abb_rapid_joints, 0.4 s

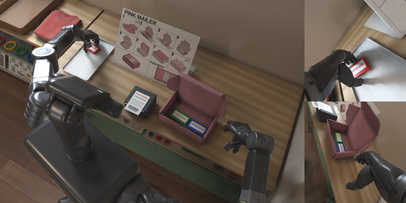R joints 42 47 -35 95 75 -71 -27, 501 -241 877, 0 0 -100, 59 81 0, 83, tips 15 -2 124, 21 95 125, 4 96 125, -12 97 122, -28 97 106. L joints 55 57 -67 29 108 -33 -43, 514 673 759, 0 14 -99, -100 -6 -1, 67, tips 15 -6 124, 21 -88 125, 4 -87 125, -12 -88 122, -27 -87 110. Torso joints 295. Base. Camera -81 -317 1924, 40 35 -84, 67 -74 1
T_ROB_R: MoveAbsJ [41.7,47.5,-34.7,95.2,75.1,-70.8,-27.1], vmax, fine, tool0;
T_ROB_R: g_MoveTo 82.7;
T_ROB_R: Set_thumb [15.2,-2.1,124.0];
T_ROB_R: Set_index [20.6,95.3,125.0];
T_ROB_R: Set_middle [4.0,95.8,125.1];
T_ROB_R: Set_ring [-12.4,96.6,121.9];
T_ROB_R: Set_little [-27.5,96.8,106.2];
T_ROB_L: MoveAbsJ [54.9,57.2,-66.6,29.4,107.6,-33.4,-43.5], vmax, fine, tool0;
T_ROB_L: g_MoveTo 66.6;
T_ROB_L: Set_thumb [15.2,-6.1,124.4];
T_ROB_L: Set_index [21.1,-88.5,125.1];
T_ROB_L: Set_middle [3.9,-86.9,124.9];
T_ROB_L: Set_ring [-12.4,-87.8,121.8];
T_ROB_L: Set_little [-27.3,-87.0,109.9];
Set_torso [295.0];
Set_base [0.0,0.0,0.0];

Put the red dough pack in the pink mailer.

T_ROB_R: g_MoveTo 82.4;
T_ROB_R: Set_thumb [15.4,-1.9,124.1];
T_ROB_R: Set_index [20.6,94.8,125.5];
T_ROB_R: Set_middle [4.0,95.2,125.1];
T_ROB_R: Set_ring [-12.3,95.9,121.9];
T_ROB_R: Set_little [-27.8,96.2,106.4];
T_ROB_L: MoveAbsJ [55.0,56.9,-66.7,28.9,107.4,-33.7,-43.6], vmax, fine, tool0;
T_ROB_L: g_MoveTo 48.4;
T_ROB_L: Set_thumb [15.6,-19.5,124.0];
T_ROB_L: Set_index [21.0,-78.3,125.2];
T_ROB_L: Set_middle [3.9,-78.6,125.6];
T_ROB_L: Set_ring [-12.4,-75.4,121.8];
T_ROB_L: Set_little [-27.3,-78.3,109.4];
Set_base [0.1,-0.1,0.0];
